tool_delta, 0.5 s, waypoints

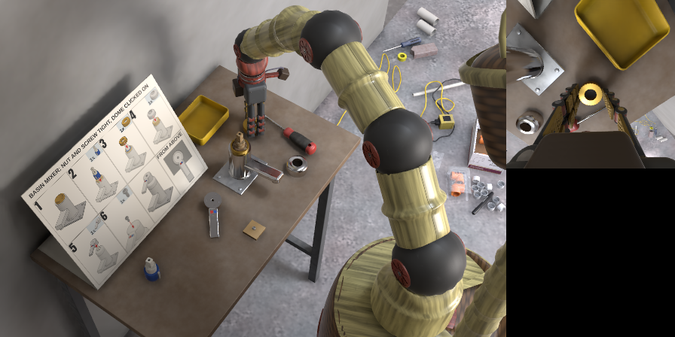R -4 1460 1202, 0 100 -1, -27 1 96, 49. Base. Camera 1493, 0 81 58, 100 0 0

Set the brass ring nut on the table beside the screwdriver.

R500500509499500500490 B500500500
